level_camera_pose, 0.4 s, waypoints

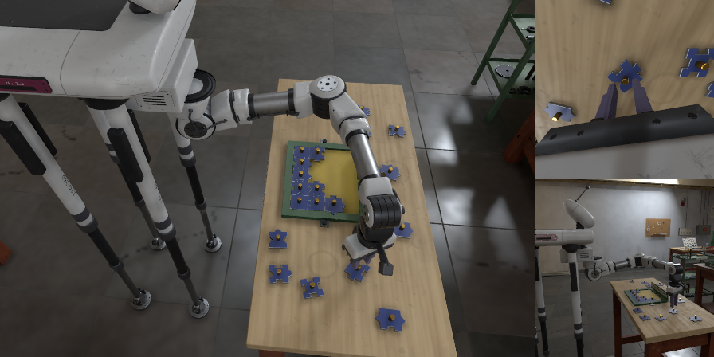R 230 866 426, 0 100 0, -92 0 -39, 26. Base. Camera 916, 0 78 62, 100 0 0
R557717356500600500408500461026 B500500500

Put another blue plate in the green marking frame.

R558722356500600500408500461026
